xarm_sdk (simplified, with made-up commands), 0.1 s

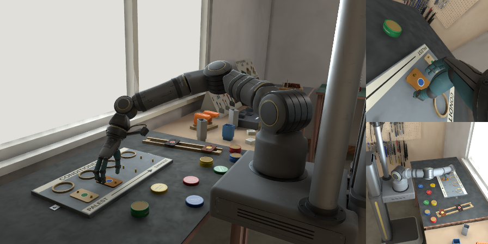R 523 144 37, 0 0 -100, -4 100 0, 56, tips 13 5 105, 18 73 105, 3 74 105. Base. Camera -66 758 453, 46 -84 -28, -87 -49 2
arm.set_servo_cartesian([523.2, 143.9, 37.3, -180.0, 0.0, -177.6])
arm.set_gripper_position(587)
arm.move_thumb(12.5, 5.0, 104.7)
arm.move_index(17.7, 72.9, 105.0)
arm.move_middle(3.4, 73.7, 105.5)
base.move(0.0, 0.0, 0.0)

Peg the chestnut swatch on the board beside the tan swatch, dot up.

arm.set_servo_cartesian([511.7, 111.6, 59.4, -179.9, -0.1, -184.5])
arm.set_gripper_position(593)
arm.move_thumb(12.6, 4.7, 104.7)
arm.move_index(17.6, 73.9, 104.9)
arm.move_middle(3.5, 74.3, 105.5)
base.move(0.1, -0.2, 0.0)
